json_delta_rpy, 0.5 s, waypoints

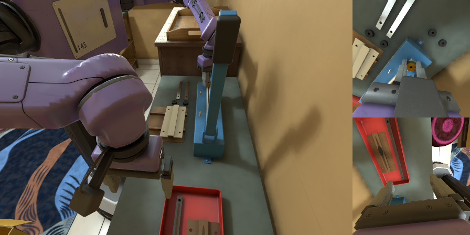R 482 -328 196, 0 0 -100, -96 -29 0, 94. L 461 225 98, 0 0 -100, 69 72 0, 24. Base. Camera 624 -451 524, -32 67 -67, 91 40 -4

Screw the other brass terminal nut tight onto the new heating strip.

{"right": {"position": {"x": -0.4, "y": -0.2, "z": 0.0}}, "left": {"position": {"x": 0.1, "y": 0.0, "z": 0.9}, "rotation": {"roll": 0.0, "pitch": 0.0, "yaw": 27.9}, "grip": 0.41}}
